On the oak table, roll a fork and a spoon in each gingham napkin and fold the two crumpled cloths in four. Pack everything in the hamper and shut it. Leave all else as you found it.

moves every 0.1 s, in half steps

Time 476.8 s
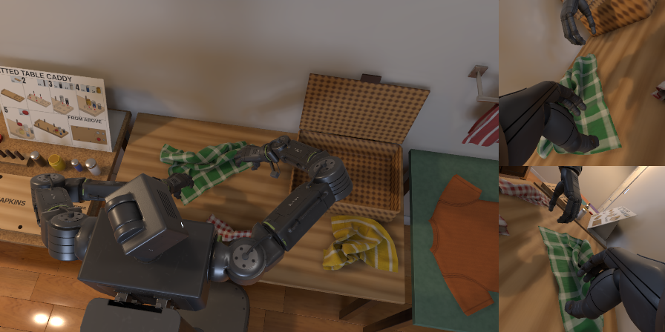C563 R502827413483598504404483522039t512514604i518565605m503565605r490566602l477567592e557739358 L449833391505600506437508423040t512487605i518434605m504434605r489434603l477432592e357780367

L515536511494518506500
L517540513492520506500
L517544513492520506500
L513544511494518504500
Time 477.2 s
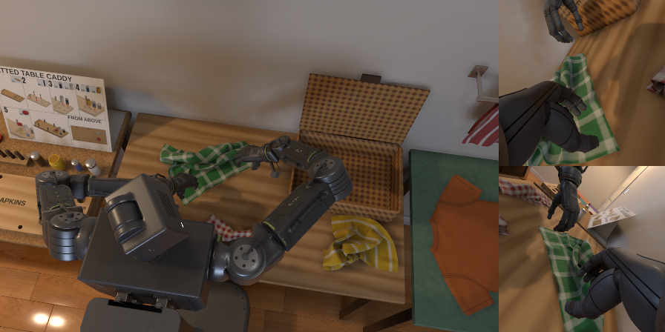C563 R502827413483598504404483522039t512514604i518565605m503565605r490566602l477567592e557739358 L451839393502600502429503430040t512487605i518434605m504434605r489434603l477432592e360780369

L508546508496512504500
L504544504498508502500
L502542500
L502534498
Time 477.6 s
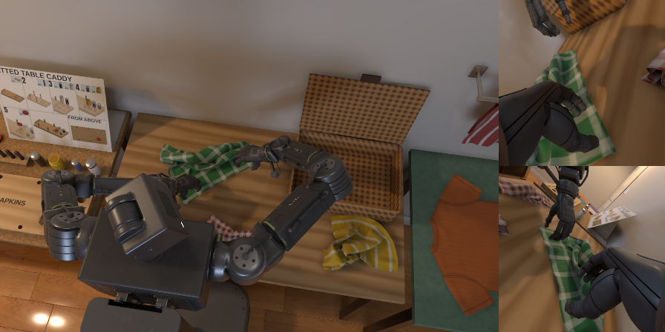C563 R502827413483598504404483522039t512514604i518565605m503565605r490566602l477567592e557739358 L452846394500600500425500434040t512487605i518434605m504434605r489434603l477432592e362782370

L500528498
hold
L498508498
Lt501499499
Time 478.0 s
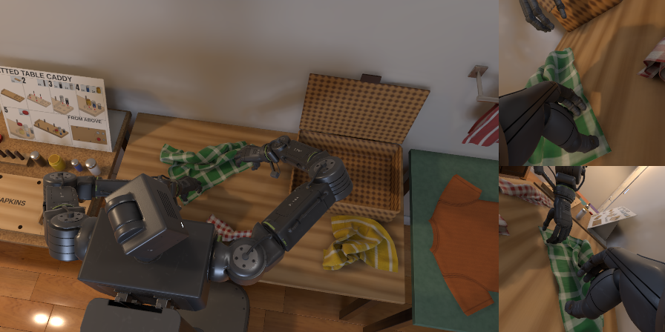C563 R502827413483598504404482522039t512514604i518565605m503565605r490566602l477567592e557739358 L452849394500600500425500434040t512487605i518434605m504434605r489434603l477432592e363783369

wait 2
Li499501501
Lt501495501i499504501m500504501r500506500l500505500
hold
L498504500i500505500m500505500l500505500
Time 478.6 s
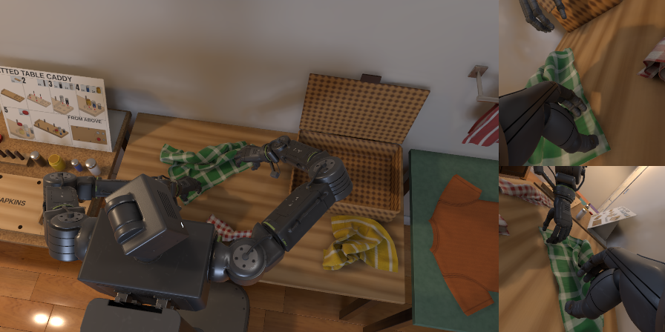C563 R502827413483598504404482522039t512514604i518565605m503565605r490566602l477567592e557739358 L453849394500600500425500434037t512486605i517436606m504437606r489438603l477436592e363783369

Lt501495500i500506500m500506500r500506500l500505500
Lt500494500i500506500m500506500r500506500l500505500
Li500506500m500505500r500506500l500505500
Lt500493500i500506500m500506500r500506500l500505500
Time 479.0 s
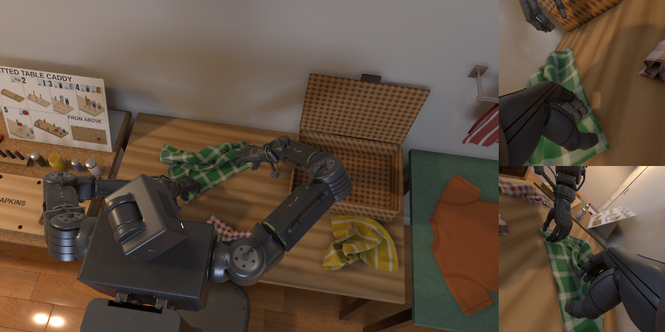C563 R502827413483598504404482522039t512514604i518565605m503565605r490566602l477567592e557739358 L452849394500600500425500434028t512483605i517442606m504443606r489445603l477441592e363783370

Lt500492500i500506500m500506500r500506500l500505500
Li500506500m500506500r500506499l500505500
Lt501491499i500506499m500506499r500506499l500505500
L500506498t501490499i500507500m500506500r500506500l500505500
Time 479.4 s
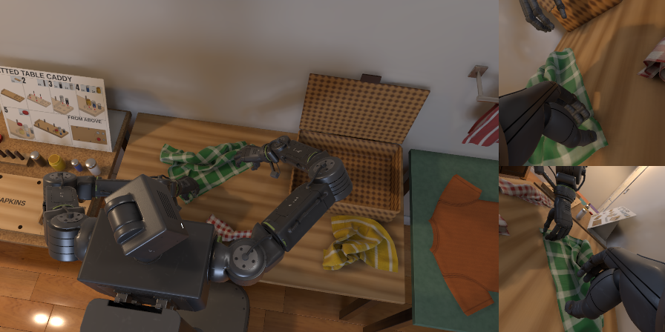C563 R502827413483598504404483522039t512514604i518565605m503565605r490566602l477567592e557739358 L452849394500600500425500434017t512479605i517449606m504450605r489452602l476447592e363783370

Lt501490499i500506500m500505500r500505500l501505500
Li500505500m500505500r500505500l501505500
Lt500493499i500506499m500506499r500506500l500505500
Li500506499r500506500l500505500
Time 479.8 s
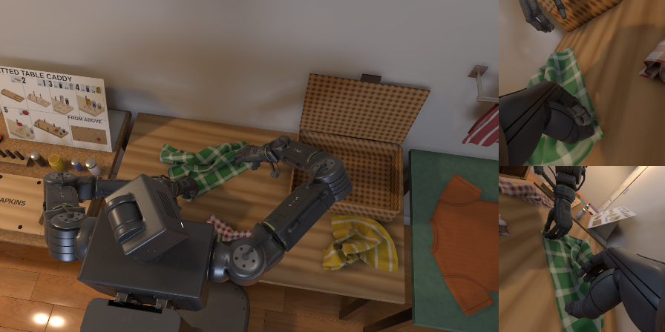C563 R502827413483598504404482522039t512514604i518565605m503565605r490566602l477567592e557739358 L453849394500600500425500434005t512473605i518455606m504456606r489458602l477453592e363783370

Lt501498500i500506499m500505500l500505500
Li500506498m500505500l500505500
Lt501490498m500502499
Lt502478493i499510496m500504497
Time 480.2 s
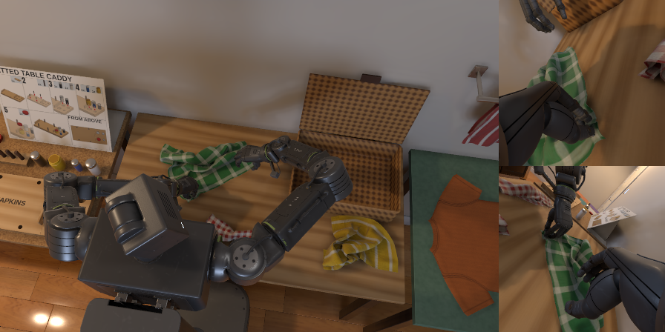C563 R503827413483598504404482522039t512514604i518565605m503565605r490566602l477567592e557739358 L453849394500600500425500434002t512474606i518459605m504460606r489462602l476459592e363783370

Lt504469487i498514494m500507496
Lt505468486i498515493m500507496
Lm501508496
L498504500
Lt506470486
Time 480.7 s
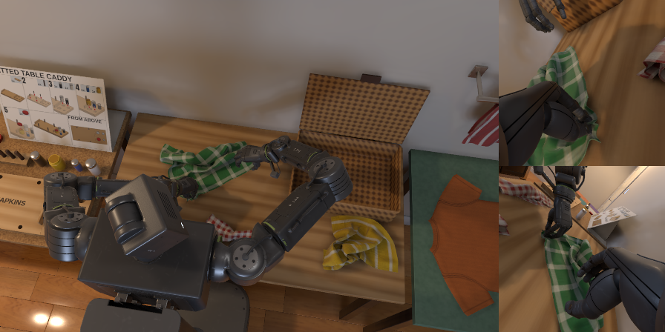C563 R503827413483598504404482522039t512514604i518565605m503565605r490566602l477567592e557739358 L453849394500600500425500434000t510469605i517460605m502459605r489462602l476460592e363783369

hold
L498504500
L500504500
hold
L500504502
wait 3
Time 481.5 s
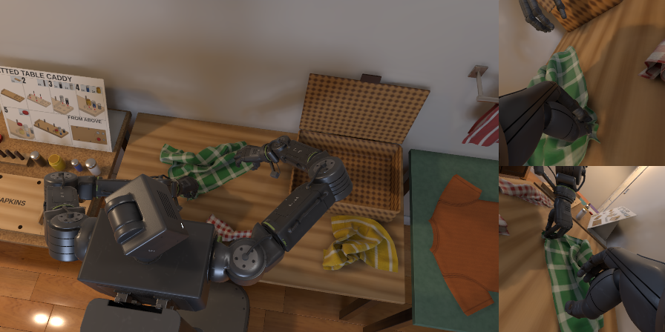C563 R502827413483598504404482522039t512514604i518565605m503565605r490566602l477567592e557739358 L453849395500600500425500434000t510469605i517460605m502459605r489462602l476460592e364783370

L500504500
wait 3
L494496500
L490486498
L482472497
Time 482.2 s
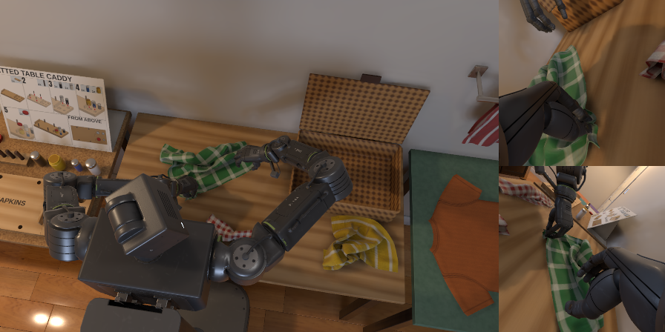C563 R503827413483598504404482522039t512514604i518565605m503565605r490566602l477567592e557739358 L452849395500600500425500434000t510469605i517460605m502459605r489462602l476460592e363783370

L476462495e474472505
L470458493500504498500
L464462492500510498500
L458468490502516498500
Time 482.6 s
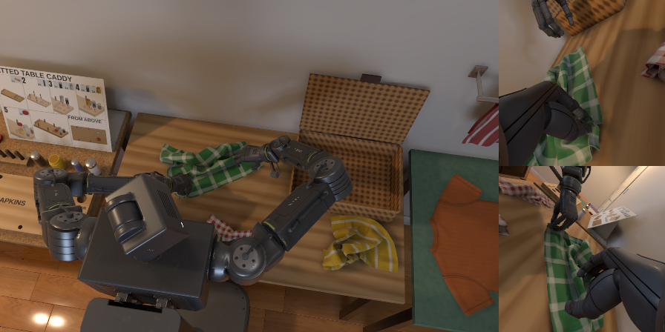C563 R502827413483598504404482522039t512514604i518565605m503565605r490566602l477567592e557739358 L448842394501600500423501436000t510469605i517460605m502459606r489462602l476460592e358778370

L454474490502520496500
L449478488502522496500
L449480488502522496500
L449482488502522496500
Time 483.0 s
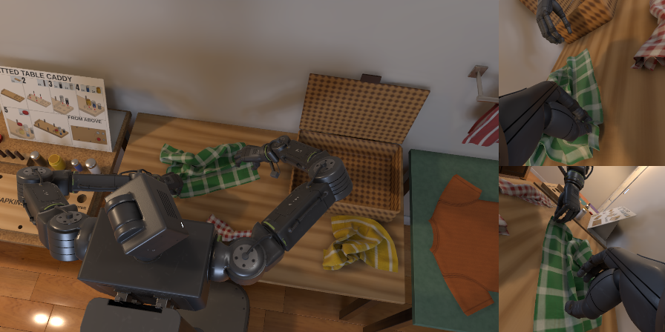C563 R502827413483598504404482522039t512514604i518565605m503565605r490566602l477567592e557739358 L440839392503600502416503446000t510468605i517460605m502459606r489462602l476460592e350771368

L450482490504524496500
L450480490504524494500
L450480490502524494500
L454482490502522496500
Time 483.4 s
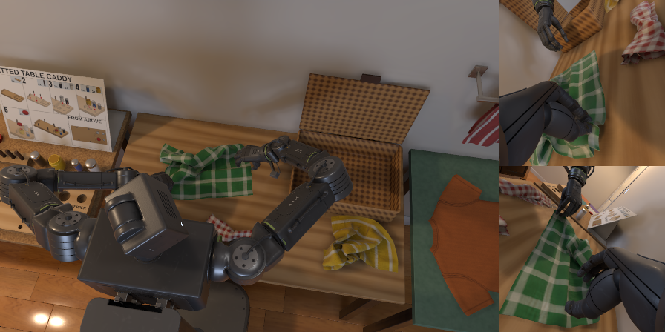C563 R502827413483598504404482522039t512514604i518565605m503565605r490566602l477567592e557739358 L432836391506600503410507457000t510468605i517460605m502459606r489462602l476460592e343764365

L458484490502520496500
L464486492502516498500
L472488493502512498500
L482492495
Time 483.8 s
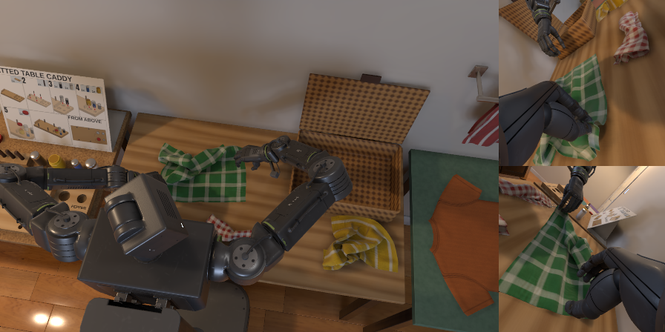C563 R502827413483598504404483522039t512514604i518565605m503565605r490566602l477567592e557739358 L426834390508600503407508465000t510468605i517460605m502459606r489462602l476460592e338757363

L490496496500504498500
hold
hold
hold
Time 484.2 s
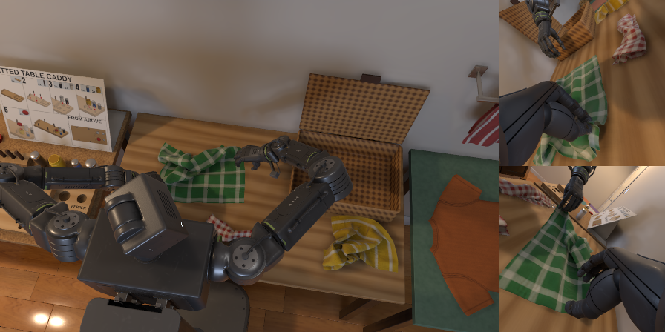C563 R502827413483598504404483522039t512514604i518565605m503565605r490566602l477567592e557739358 L425834390509600503406509467000t510468605i517460605m502459606r489462602l476460592e338756362

hold
R495504488500498498500e502508498
R489512478498496494500e500510500
R482520465498492492500e500512500
R478526457498490490500e500510498
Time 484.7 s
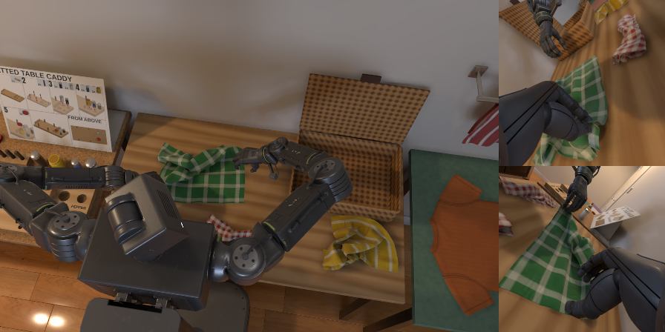C563 R501829410485599503403485521039t512514604i518565605m503565605r490566602l477567592e557740358 L425834390509600503406509467000t510468605i517460605m502459606r489462602l476460592e338756362

R476528451499488488500e498514502
R474530447499488488500e496510504 Le504496506
R474530447499486488500e492504506
R474530447497486488500
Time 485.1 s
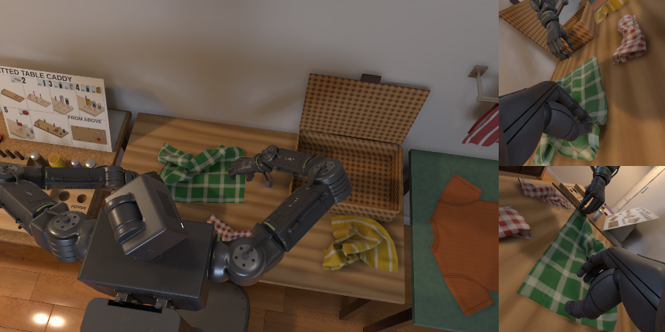C563 R497833403491600502401491514039t512514604i518565605m503565605r490566602l477567592e557741358 L425834390509600503406509466000t510468605i517460605m502459606r489462602l476460592e338756362

R474532447497488488500
R474532447497488488500
R478534457498490490500
R484536467500492492500
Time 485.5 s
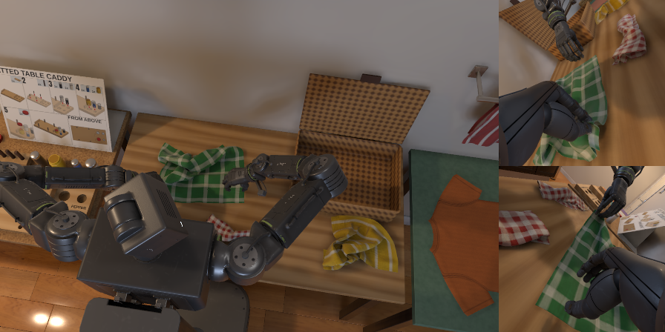C563 R493839395498600500400498508039t512514604i518565605m503565605r490566602l477567592e554741361 L426834390509600503406509467000t510468605i517460605m502459606r489462602l476460592e338755363

R489536480
R495532488
R498522494
hold
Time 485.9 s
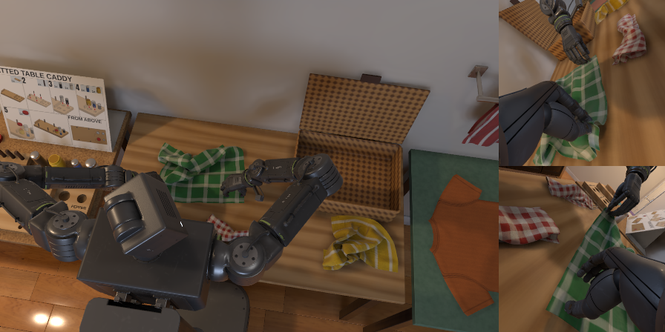C563 R492844392500600500400500506039t512514604i518565605m503565605r490566602l477567592e552744363 L425834390509600503406509467000t510468605i517460605m502459606r489462602l476460592e338755363

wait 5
R502498498
hold
hold
hold
R502504498500498500500 L504500498
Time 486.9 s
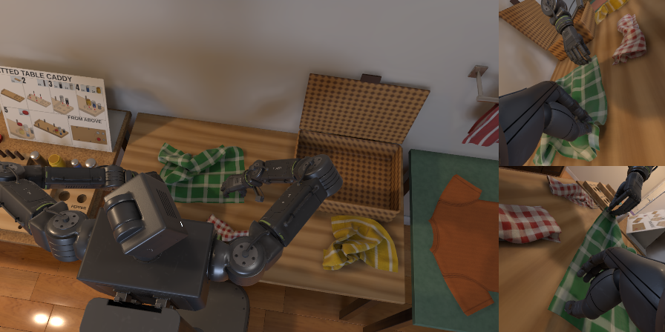C563 R492845392500600500400500506039t512514604i518565605m503565605r490566602l477567592e552744363 L425834390509600503406509467000t510468605i517460605m502459606r489462602l476460592e338755363

R502508498 L506502498
R500514496500496500500 L510502498
R500518496500494500500 L512504497
R500520496 L512504499
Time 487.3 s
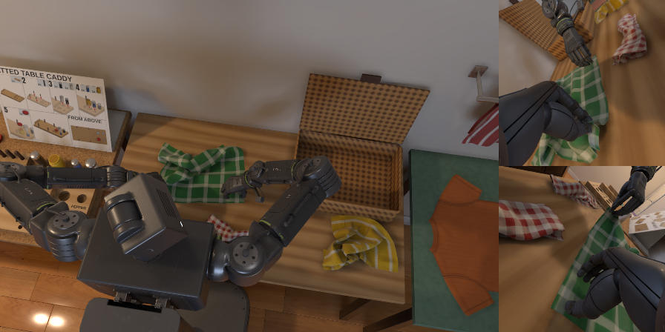C563 R492847392500600500400500503039t512514604i518565605m503565605r490566602l477567592e551746363 L427834390509600503406509466000t510468605i517460605m502459606r489462602l476460592e339756363

R500518496500494500500 L512504499
R500516496 L510502500
R500512496500496500500 L508502498
hold
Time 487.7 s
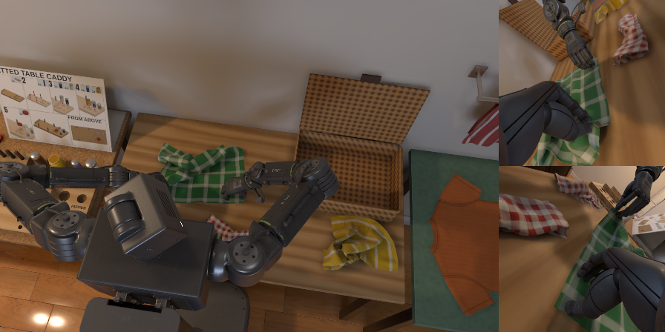C563 R492849392500600500400500501039t512514604i518565605m503565605r490566602l477567592e551749363 L428835390509600503406509467000t510468605i517460605m502459606r489462602l476460592e340757364

hold
hold
Rt500503500i500498500m500497500r500497500l500497500 L504500500
Rt500506500i500495500m500495500r500495500l500495500
Rl500495500 L506498500
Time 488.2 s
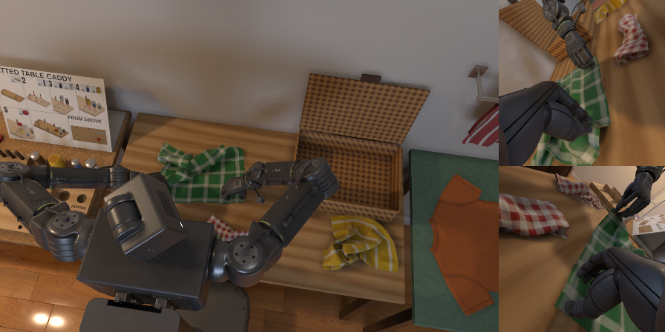C563 R492849392500600500400500501036t512514605i518564605m503563605r490564602l477565592e551749363 L429835390509600503406509467000t510468605i517460605m502459606r489462602l476460592e340758364

Ri500495500m500495500r500495500l500495500 L506498498
Rt500505500i500495500m500495500r500495500l500495500 L506498498
R498504498m500495500r500495500l500495500 L506498498
Rt500505500i500495500m500495500r500495500l500495500
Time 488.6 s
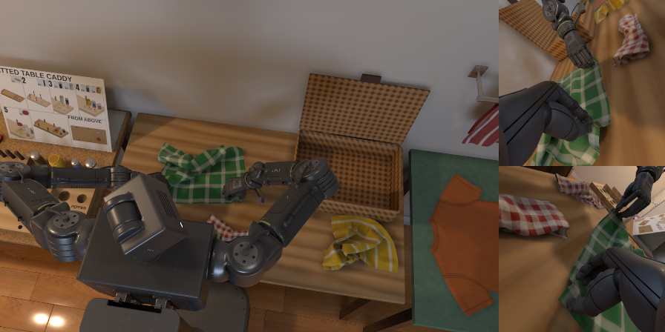C563 R492849392500600500400500501027t512518605i518558605m503557605r490557602l477559592e551749363 L429835390509600503406509466000t510468605i517460605m502459606r489462602l476460592e341758365

Rt500505500i500495500m500495500r500495500l500495500 L506498500
Rt501506500i500495500m500495500r500495500l500495500 L506500500
Rt501506500i500495500m500495500r500495500l500495500 L506500500
R498504498t501506500i500495500m500495500r500495500l500495500 L506500500
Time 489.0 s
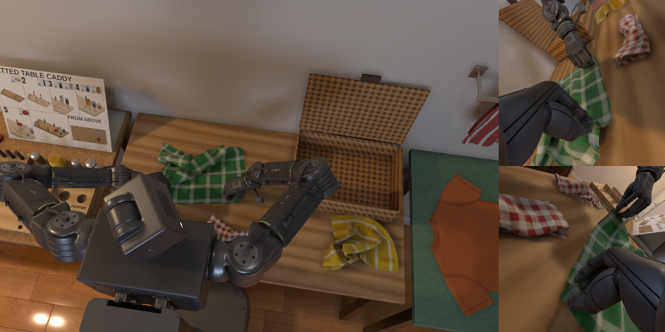C563 R492849392500600500400500501018t512522605i518553605m503552605r490552602l477553592e550749363 L430835390509600503406509467000t510468605i517460605m502459606r489462602l476460592e341759365

Rt500507500i500495500m500495500r500495500l500495500
R498504496t500507500i500494500m500495500r500495500l500495500 L506498498
Rt500508499i500494500m500495500r500495500l500495500
R498504496t501508499i500494500m500494500r500495500l500495500 L506498498
